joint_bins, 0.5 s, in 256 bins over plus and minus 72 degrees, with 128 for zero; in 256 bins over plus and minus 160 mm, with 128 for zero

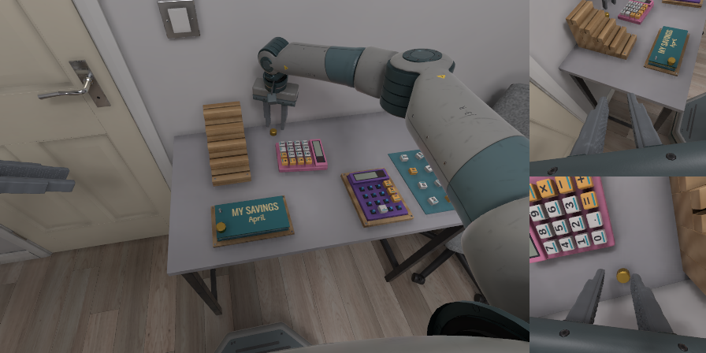R joints 82 19 -96 60 -100 75 -110, 786 -167 69, 13 -7 -99, 44 90 0, 40. L joints 10 73 -1 125 -80 66 -26, 501 333 244, 35 -61 -71, -87 -50 0, 30. Torso joints 721. Base. Head -10 53. Camera 129 -11 658, 60 -11 -80, -17 -98 0

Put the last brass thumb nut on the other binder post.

127 127 129 123 130 123 96 80 128 128 128 128 128 128 128 59 128 128 128 128 128 128
